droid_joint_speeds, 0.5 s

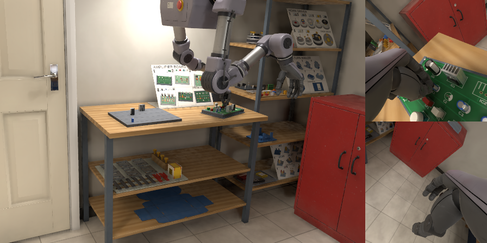R joints -15 3 140 0 -100 0, 314 -287 283, -21 -5 -98, 98 0 -21, 60, tips 15 9 125, 24 84 126, 5 84 125, -14 85 122, -36 84 110. L joints 17 19 56 41 -38 -34, 543 421 59, 6 -1 -100, -98 18 -6, 0, tips 15 -43 124, 21 -52 125, 5 -48 124, -11 -40 62, -27 -38 56. Torso joints 659. Base. Camera -836 -1377 564, 49 83 -27, 87 -50 6

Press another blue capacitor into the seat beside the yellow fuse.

[-0.01, 0.01, 0.01, 0.01, 0.00, 0.01, 0.37, 0.000, 0.000, 0.000, 0.000, 0.000, 0.000, 0.000, 0.000, 0.000, 0.000, 0.000, 0.000, 0.000, 0.000, 0.000, -0.01, -0.01, -0.01, 0.01, 0.02, -0.01, 1.00, -0.002, 0.008, 0.002, 0.000, -0.006, 0.003, 0.000, -0.005, 0.002, 0.000, -0.002, -0.003, 0.000, -0.002, -0.004, -0.001, 0.000, 0.000, 0.000]
